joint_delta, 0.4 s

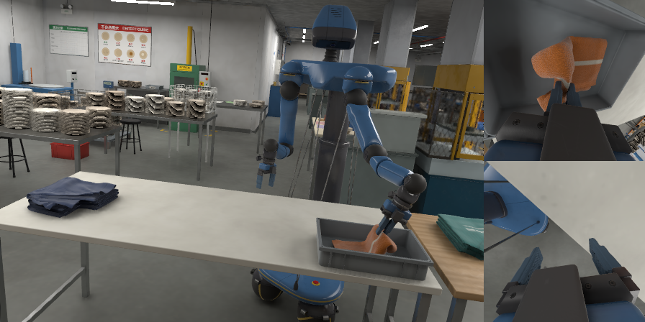R joints -26 -13 124 -2 -107 -69, 334 -101 45, 7 0 -100, 100 7 7, 94. L joints 55 48 44 21 -98 -15, 481 654 104, 23 -30 -93, 57 -73 38, 13. Torso joints 687. Base. Camera 1801 1249 687, -67 -70 -25, -74 67 8

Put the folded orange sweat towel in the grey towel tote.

L502501467447547491494 B500500500
